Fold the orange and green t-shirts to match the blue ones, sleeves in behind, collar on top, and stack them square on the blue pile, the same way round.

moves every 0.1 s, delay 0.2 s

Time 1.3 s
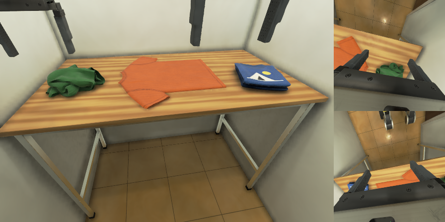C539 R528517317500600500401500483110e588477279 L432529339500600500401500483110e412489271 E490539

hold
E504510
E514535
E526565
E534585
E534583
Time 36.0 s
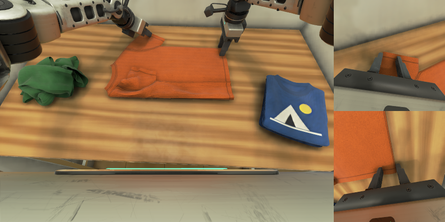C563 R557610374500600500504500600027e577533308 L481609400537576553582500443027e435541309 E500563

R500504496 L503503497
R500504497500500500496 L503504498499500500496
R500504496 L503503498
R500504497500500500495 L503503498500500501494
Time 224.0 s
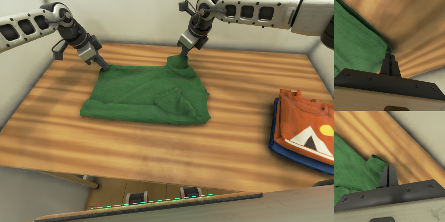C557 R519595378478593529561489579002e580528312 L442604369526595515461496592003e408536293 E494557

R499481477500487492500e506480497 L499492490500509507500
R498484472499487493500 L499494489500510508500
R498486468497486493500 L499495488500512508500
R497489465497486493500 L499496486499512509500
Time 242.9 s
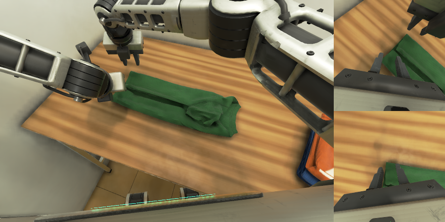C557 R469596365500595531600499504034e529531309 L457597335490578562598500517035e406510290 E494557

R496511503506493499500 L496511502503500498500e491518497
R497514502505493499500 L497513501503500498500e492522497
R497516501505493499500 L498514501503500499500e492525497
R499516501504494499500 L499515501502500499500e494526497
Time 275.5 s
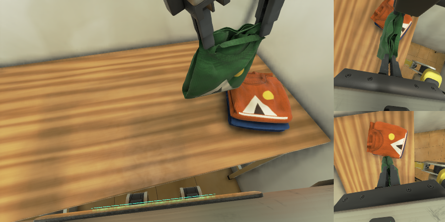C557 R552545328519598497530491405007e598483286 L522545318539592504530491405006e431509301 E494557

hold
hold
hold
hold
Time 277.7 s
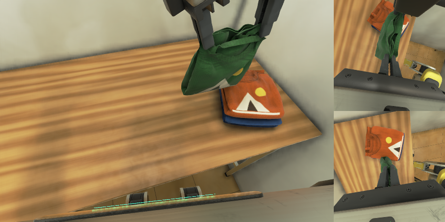C557 R552546328519598497530491405007e595477280 L522546318540592504530491405006e433509302 E494557

B500500433
R500500499 B500500438
B500500447
B500500460
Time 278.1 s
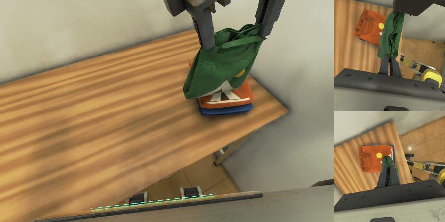C557 R552546328519598497530491405007e595477280 L522546318539592504530491405006e433509302 E494557

L499499500 B500500477
R499499501
R498499501 L498500500
hold
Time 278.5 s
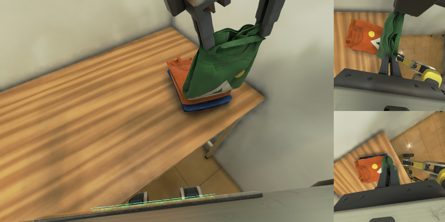C557 R552546328519598497530491405007e594477282 L522546318539592504530491405006e431509301 E494557

hold
hold
hold
hold
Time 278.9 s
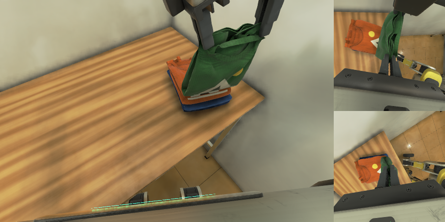C557 R552545328519598497530491405007e594477282 L522546318539592504530491405006e431509301 E494557

hold
hold
hold
hold
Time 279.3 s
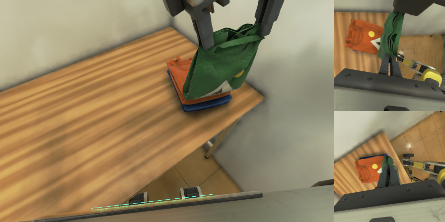C557 R552545328519598497530491405007e594477282 L522546318539592504530491405006e431509301 E494557

hold
hold
hold
hold
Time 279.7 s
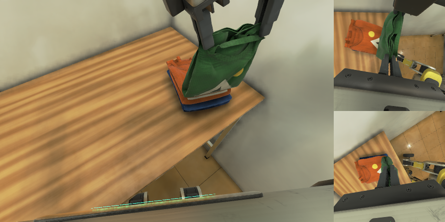C557 R552545328519598497530491405007e594477282 L522546318539592504530491405006e431509301 E494557

hold
hold
hold
hold
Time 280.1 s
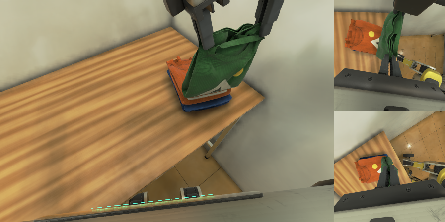C557 R552545328519598497530491405007e594477282 L522546318539592504530491405006e431509301 E494557

hold
hold
hold
hold
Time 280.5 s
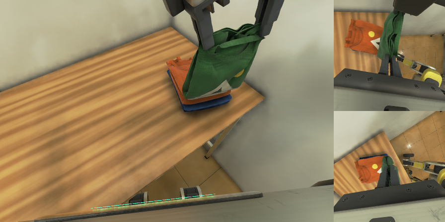C557 R552545328519598497530491405007e594477282 L522546318539592504530491405006e431509301 E494557

hold
hold
R502504500500501500500 L501504501500501500500
R504508500e506508504 L503507503
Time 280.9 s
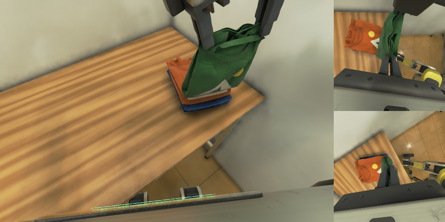C557 R552545328519598497530491405007e594477282 L522546318539592504530491405006e431509301 E494557

R505511500499502500500e507511506 L504510504499502500500
R504511501499502500500e506511506 L504511503499502500500
R503512502499502499500e504510507 L503512503499502499500
R503513502499502499500e503510508 L502513504499502499500
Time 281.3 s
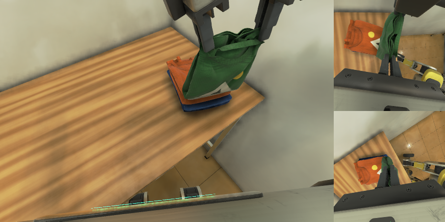C557 R553549328519598496528490404007e596480284 L523549319539592502528490405006e432512301 E494557

R501514504499502499500e501512511 L500514505499501499500
R498515507499501499500e499515514 L498515506499500498500
R496512510499500498500e497515515 L496512510499500498500
R496508512499500498500e495515515 L496509512499500499500
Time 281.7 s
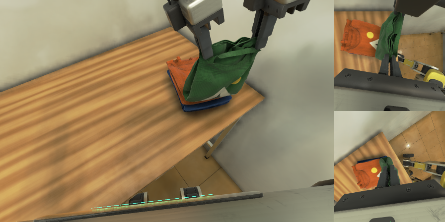C557 R554555329521598494526489404007e597486289 L524555321541591500526488404006e432516302 E494557

R496506515499500499500e493514515 L495506515499500499500
R495505517498500499500 L494505517499500499500
R494505519 L493504520499500499500
R493505520499500499500 L494505520499500498500
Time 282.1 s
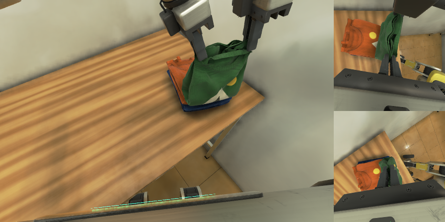C557 R552558335523597492526486404007e594491295 L522559327543590499526486404006e431519302 E494557

R494507519499500499500 L495506519
R494508518499500499500 L494508518499499499500
R494509518499500499500 L494509518
R494511518 L494511518499500499500
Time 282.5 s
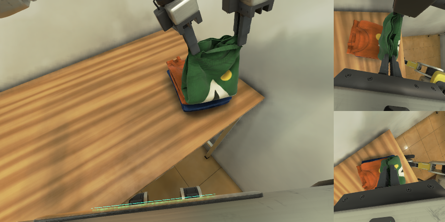C557 R549561343524596490526484405007e587494301 L519561335545589497526484405006e432522303 E494557

R495512517499500499500 L495512517499500499500
R496513516 L495513516499500499500
R496513515500500499500 L496513515499500499500
R496514514500500499500 L496514514499500499500
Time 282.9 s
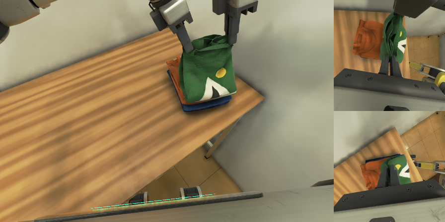C557 R547566351526596488526481405007e580498306 L517566343546589496526482405006e434526303 E494557

R495515513499500499500 L496515513
R496516512499500499500 L496516512500500499500
R497516511 L496516511
R497517510500500499500 L497516510
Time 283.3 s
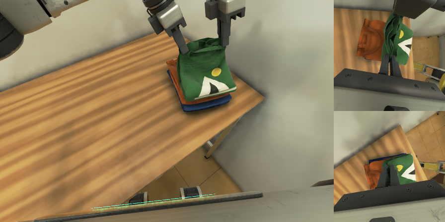C557 R545572357527595487526480405007e574504310 L515572349547588495526480405006e436530303 E494557

R497517508 L497517508499499499500
R498516507500500499500 L498516507
R499515506 L498516505
R498515504 L499515504
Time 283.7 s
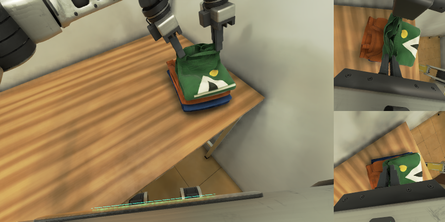C557 R544579361528595487526479406007e569509312 L514580353548587494526479406006e438534303 E494557

R499515503 L499515504
R499515503e498514503 L499514504
R499514503e499514502 L499513503
R500513502 L499513501
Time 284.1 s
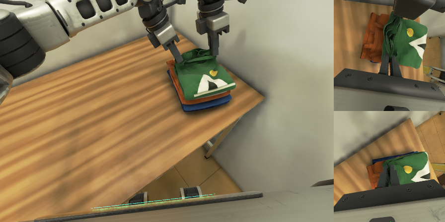C557 R543586363528595487526479406007e567514313 L513586355549587494526479406006e440537303 E494557

R500511501 L499512501
R500509500 L500510501
R500506500
L500502500
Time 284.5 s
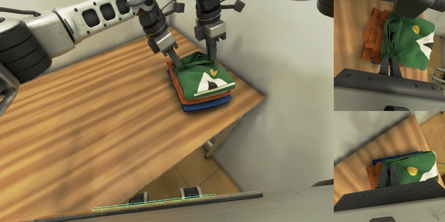C557 R543591364528595487526479406007e567517314 L513591355549587494526479406006e441539303 E494557

hold
R500500500
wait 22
R499500503500500500509 L499500503500501500510
R498500506500500500525 L498500506500501500526
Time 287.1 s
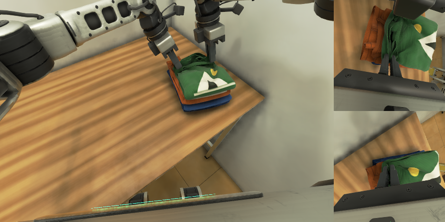C557 R543592364528595487526480406007e566518314 L513592355549587494526479406006e441540303 E494557

R497500508 L497499508500500500500
R497500509 L498499509
R497500509 L498500509501500500500
R497501509502500500500 L497501509502500501500
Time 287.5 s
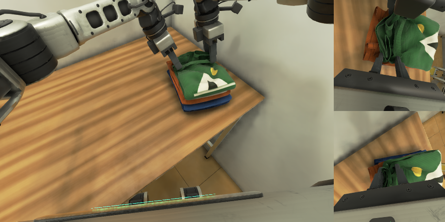C557 R542592366528595487526479406032e562520315 L512592358549587494526479406032e444539303 E494557

R497502510504500501500 L497502511503500501500
R497503512505500501500 L497503512504500501500
R496504513505500501500 L496504512506500501500
R495504512506499502500 L496504512507500502500
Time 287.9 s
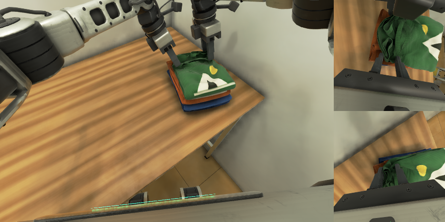C557 R541592371527596490526483405032e559522315 L511592363548588497526482405032e447539303 E494557

R496503512507500502500 L496504512507500502500
R497503512507500502500 L497503512506500502500
R497503512506500501500 L496503512506500502500
R497503512505500501500 L496502512505500501500
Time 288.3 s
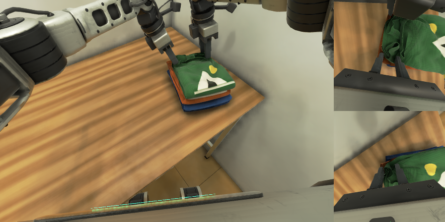C557 R539594376525597499526492404032e559523315 L509594368546589505526492404032e447539303 E494557

R496501512504500501500 L496500512504499501500
R496497511503500501500 L497498511503499501500
R497490508503500501500 L497491508503500501500
R498483504504500501500 L498482505504500501500
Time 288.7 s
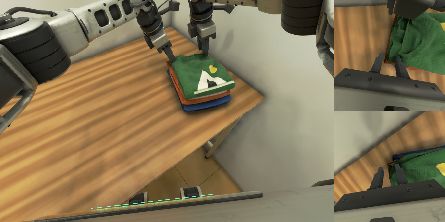C557 R538595381524597506526499404032e555524315 L507595373544589511527499404032e450538303 E494557

R499475497504500501500 L498474498504500501500
R500470489 L500470489
R501467481 L501467480501500500500
R501468476500500500500 L502468476
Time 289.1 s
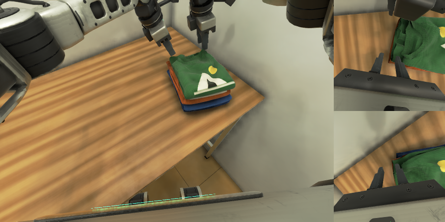C557 R537586381522597511526505404032e561516314 L507586373543589516526505404032e443533304 E494557

R501479483 L500480483
hold
L500501500
hold
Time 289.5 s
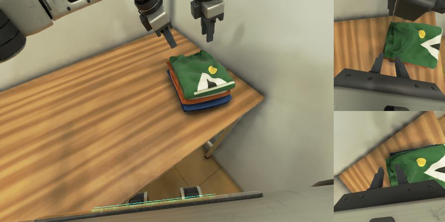C557 R537575374522597511526505404032e568508312 L507575366542589517527506404032e435529304 E494557

R499499499500500500510 L500499499500500500510
R494494496500499500500 L495494495499499500500
R489488494499498501515 L488488491498497501514
R485484491498497501500 L483483487498496501500
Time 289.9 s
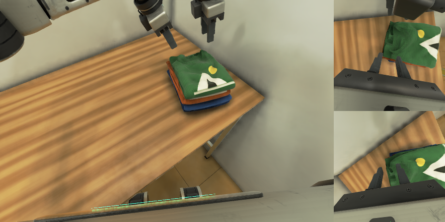C557 R537575374522597511526505404042e568507312 L507575365542589516527505404042e434528303 E494557

R483483488497496501517 L481482484498496501518
R480483487497496500500 L479482482497495501500
R478483486497496501510 L477483480496494502510
R478485485498495501500 L474486479497493502500
